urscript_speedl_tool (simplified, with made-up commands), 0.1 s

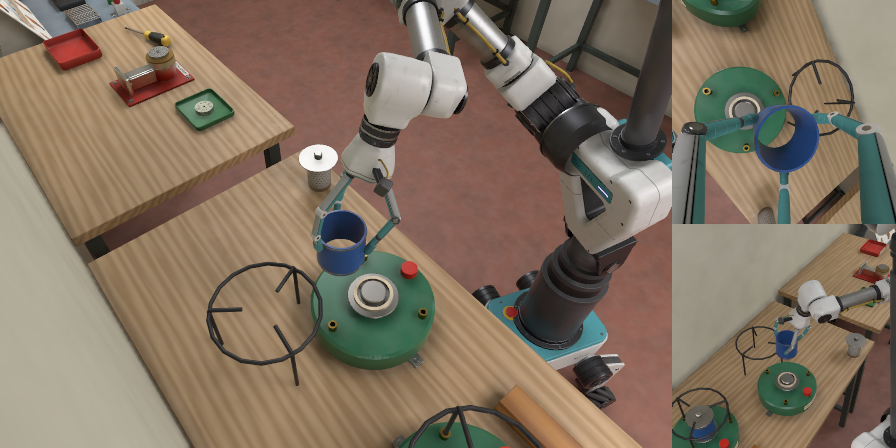R 4 701 536, -26 94 -21, -91 -17 37, 84, tips 0 -49 199, 42 25 199, -41 24 199. Base. Camera 938, -1 78 63, 100 1 0

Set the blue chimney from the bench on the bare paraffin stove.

speedl(in_tool([-0.039, -0.163, 0.090, 0.03, 0.02, -0.11]), a=5)
rq_move(153)
set_thumb([0.000, 0.000, 0.000])
set_index([0.000, 0.000, 0.000])
set_middle([0.000, 0.000, 0.000])
set_base([0.000, 0.000, 0.00])
